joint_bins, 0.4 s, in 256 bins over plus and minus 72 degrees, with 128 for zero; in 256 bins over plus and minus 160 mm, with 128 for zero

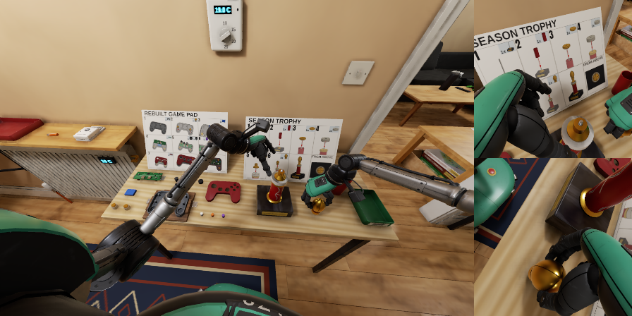R joints 74 44 -97 80 96 -60 -62, 476 -212 68, 1 -36 -93, -6 93 -36, 40, tips 14 18 124, 24 73 126, 7 73 126, -10 43 56, -22 42 51. L joints 24 15 -25 112 32 -74 45, 492 -4 244, -4 -59 -80, -100 6 0, 64, tips 15 7 124, 15 -100 125, 6 -43 75, -10 -40 66, -22 -39 60. Torso joints 342. Base. Camera 98 19 627, 70 17 -70, 23 -97 -1

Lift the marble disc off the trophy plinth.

127 127 128 126 128 129 127 68 128 128 128 128 128 128 128 128 128 128 128 128 128 128 128 128 128 128 128 128 128 128 170 128 128 128 128 128 128 128 128 128 128 128 128 128 128 128 128 128 128 128
